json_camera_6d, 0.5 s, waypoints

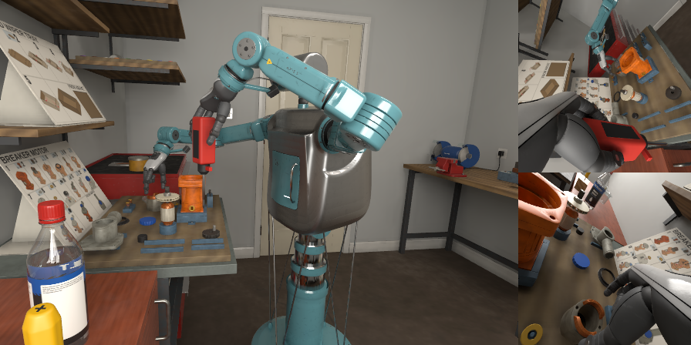R -394 59 1163, -4 98 19, -39 16 -91, 51, tips 15 2 125, 15 91 126, 6 44 74. L -127 -80 716, -30 95 -4, 64 17 -75, 36, tips 16 -21 124, 21 -72 125, 4 -72 126. Base. Camera 392, 3 -98 -19
{"right": {"position": [-0.394, 0.059, 1.163], "rotation": [0.920, 0.111, -0.376, -0.390, 0.159, -0.907], "gripper": 0.051, "thumb": [0.015, 0.002, 0.125], "index": [0.015, 0.091, 0.126], "middle": [0.006, 0.044, 0.074]}, "left": {"position": [-0.127, -0.080, 0.716], "rotation": [0.708, 0.250, 0.661, 0.642, 0.165, -0.749], "gripper": 0.036, "thumb": [0.016, -0.021, 0.124], "index": [0.021, -0.072, 0.125], "middle": [0.004, -0.072, 0.126]}, "base": [0.000, 0.000, 0.000]}

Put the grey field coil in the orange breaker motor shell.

{"right": {"position": [-0.397, 0.095, 1.169], "rotation": [0.920, 0.112, -0.376, -0.390, 0.158, -0.907], "gripper": 0.051, "thumb": [0.015, 0.002, 0.125], "index": [0.015, 0.091, 0.125], "middle": [0.006, 0.044, 0.075]}, "left": {"position": [-0.128, -0.081, 0.716], "rotation": [0.708, 0.250, 0.661, 0.642, 0.165, -0.749], "gripper": 0.022, "thumb": [0.017, -0.047, 0.117], "index": [0.021, -0.054, 0.121], "middle": [0.004, -0.063, 0.122]}, "base": [0.000, 0.000, 0.000]}
